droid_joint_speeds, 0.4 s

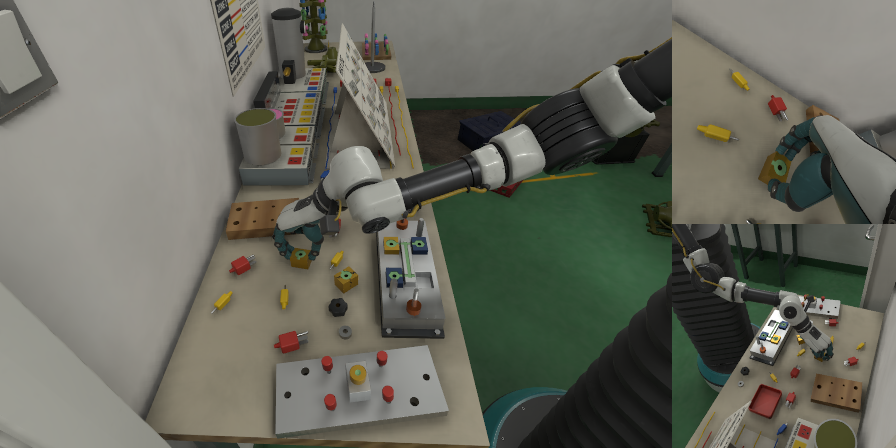R joints 14 31 60 7 -45 38, 471 -562 31, 2 -2 -100, 75 -66 3, 30, tips 15 24 124, 23 69 125, 6 69 125, -10 40 60, -21 40 55. Torso joints 443. Base. Camera 618 -79 550, -32 -67 -67, -89 46 -4

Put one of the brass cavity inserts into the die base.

[-0.19, 0.12, 0.72, -0.05, -0.63, 0.37, 0.84, 0.000, 0.000, 0.000, 0.000, 0.000, 0.000, 0.000, 0.000, 0.000, 0.000, 0.002, -0.003, -0.001, 0.002, -0.002, 0.000, 0.000, 0.000, 0.000]
